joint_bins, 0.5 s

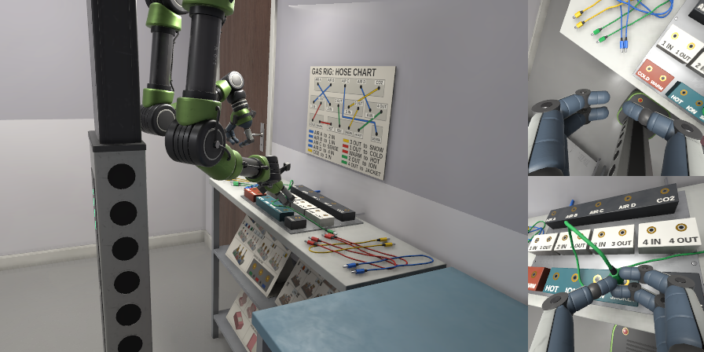R joints -35 -16 92 68 -30 54, 421 53 920, 66 28 -70, 18 -96 -21, 0, tips 0 -7 130, 12 13 132, -12 0 128. L joints 25 -15 130 25 -104 99, 356 339 1062, 0 30 -95, 46 -85 -27, 16, tips 0 17 129, 12 -16 131, -12 -16 131. Torso joints 814. Base. Camera -215 -1118 1334, 41 88 -24, 91 -42 3

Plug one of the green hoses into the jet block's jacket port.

125 121 134 129 131 128 1 128 128 128 128 128 128 128 128 128 128 128 128 128 128 128 32 128 128 128 128 128 128 128 128 128 128 128 128 128
